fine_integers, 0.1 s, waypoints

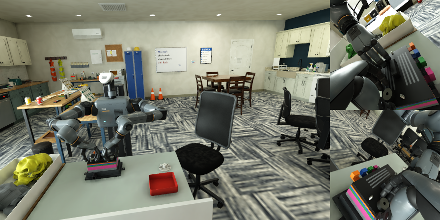R 589 -88 922, 0 -1 -100, -30 96 -1, 36, tips 17 20 123, 26 71 125, 6 73 125, -15 74 121. L 593 36 922, 1 0 -100, -28 96 0, 37, tips 17 -20 124, 26 -74 125, 6 -74 125, -15 -74 121. Base. Camera 1586 237 1491, -95 14 -28, 15 99 -4
58887,-8836,92243,4691,-31000,185,3570,1659,1994,12344,2570,7087,12453,560,7341,12495,-1500,7408,12130,59286,3573,92240,-4491,31017,54,3743,1679,-1982,12371,2599,-7388,12459,560,-7362,12485,-1496,-7362,12120,0,0,0

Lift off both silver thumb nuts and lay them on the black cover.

58867,-8671,92411,4692,-30951,185,3914,1672,1996,12345,2680,7894,12462,560,7350,12492,-1497,7362,12126,59279,3638,92338,-4491,31016,41,3832,1690,-1929,12372,2598,-7398,12436,560,-7403,12482,-1499,-7335,12116,1,0,5
